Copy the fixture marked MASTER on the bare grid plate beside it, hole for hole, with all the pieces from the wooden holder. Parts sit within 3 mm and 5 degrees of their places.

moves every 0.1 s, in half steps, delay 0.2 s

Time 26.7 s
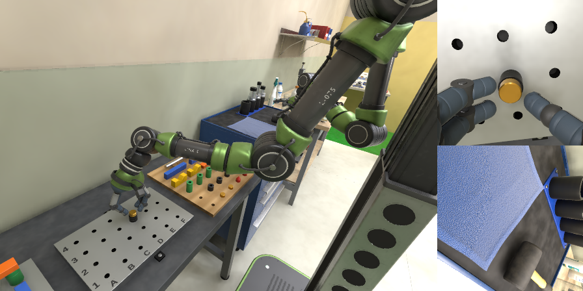C528 R597586523467567567471426560126t500425646i512574647m488574647e645565423 L447628371502600502424503435026t500522645i512478647m488479646e543563361

L576494588500526500500
L589498600500530500500
L596498608500534500500
L597500610501534502500
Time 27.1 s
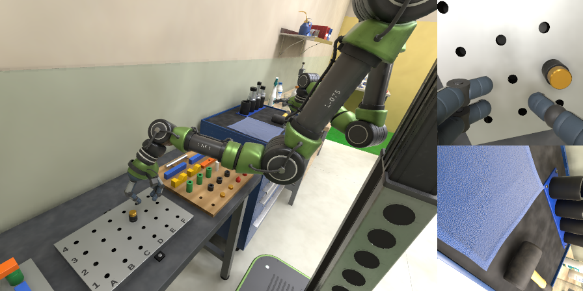C528 R597586523467567567471426560126t500425646i512574647m488574647e645565423 L457625382502600501417502445031t500525645i512477647m488476646e550565361

L597498610501534502500
L595500611501534502500
L595498611500534500500
L595500611500534500500
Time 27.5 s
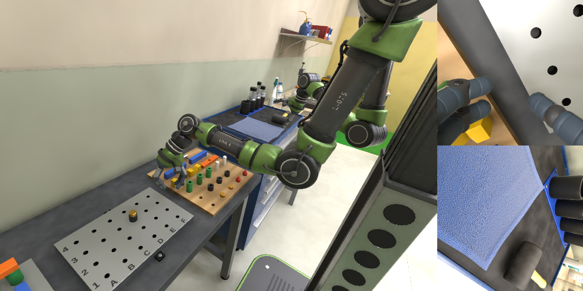C528 R597586523467567567471426560126t500425646i512574647m488574647e645565423 L474625401501600500407501463031t500525645i512476647m488476646e561567361

L589498602500532500500
L579500591502528499500
L560500568502520499500
L540500545502514499500
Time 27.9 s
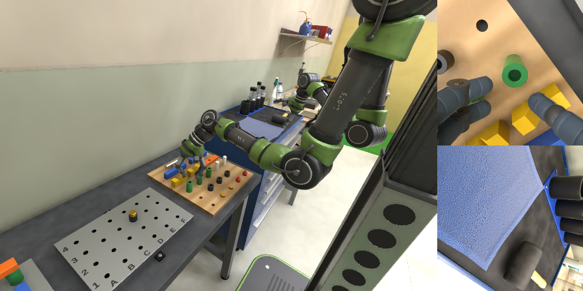C528 R597586523467567567471426560126t500425646i512574647m488574647e645565423 L489625420500600499402500482031t500525645i512476647m488476646e566567361

L521498522
hold
hold
hold
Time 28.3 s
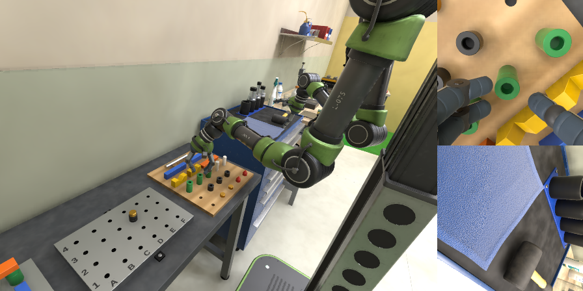C528 R597586524467567567471426560126t500425646i512574647m488574647e645565423 L496625428500600500401500490031t500525645i512476647m488476646e567567361

L502510499
L502524499
L504542499
L501550497
L501550497
